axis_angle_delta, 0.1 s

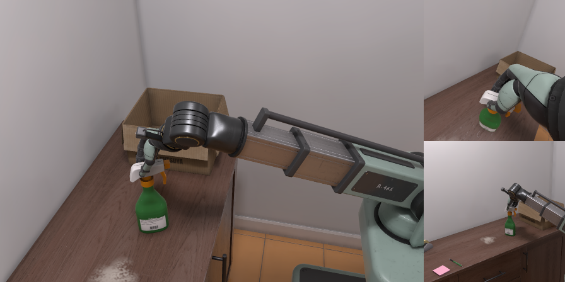R 717 146 215, 36 18 -91, 47 -88 1, 18, tips 15 28 124, 20 61 125, 4 61 125, -13 61 121. Camera 411 763 802, 17 -78 -61, -98 -21 0

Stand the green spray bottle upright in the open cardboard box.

position: 0.0 -0.2 2.5; rotation: 0.18 0.05 -0.98 2.6; gripper: 0.3; thumb: 0.2 3.0 -1.2; index: 0.0 -1.8 -0.6; middle: 0.1 -0.8 -0.3; ring: 0.1 -0.4 -0.1
